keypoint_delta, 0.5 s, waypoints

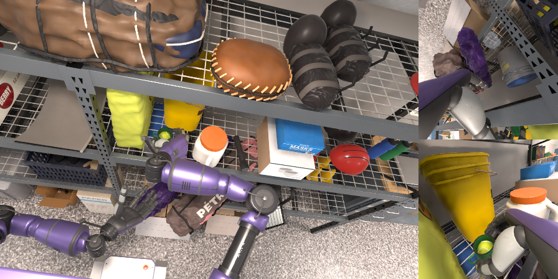R -1 1195 707, -32 68 66, 90 0 44, 93, tips 27 22 218, 41 140 219, 11 141 219, -18 70 116, -38 68 104. L -121 1358 462, 37 -40 84, -41 -88 -24, 168, tips 23 53 200, 37 -184 217, 7 -226 209, -26 -219 199, -56 -198 168. Camera 2442, 17 85 51, 98 -20 0

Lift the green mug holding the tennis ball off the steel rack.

R499510501503497504495497500t500501500i500499500m500499500r500500499l501500500 L500500500499500499500500500t500500499i500493497r500501500l500500500
